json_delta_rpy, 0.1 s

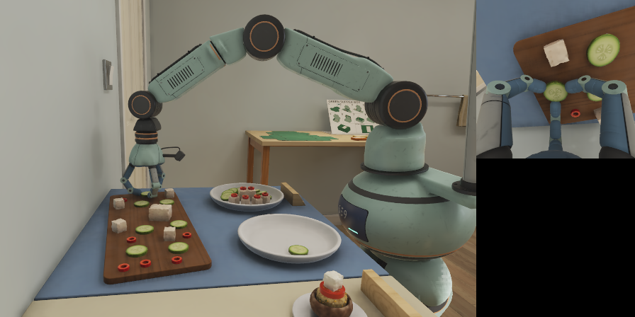R 615 -129 16, 1 1 -100, 57 82 1, 33, tips 0 -25 132, 21 12 132, -21 12 132. Base. Camera 525 780 309, -17 -96 -20, -98 17 3

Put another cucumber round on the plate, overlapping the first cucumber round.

{"arm": {"position": {"x": -3.2, "y": 3.5, "z": 9.9}, "rotation": {"roll": -0.1, "pitch": 0.0, "yaw": -0.6}, "grip": 0.13}}
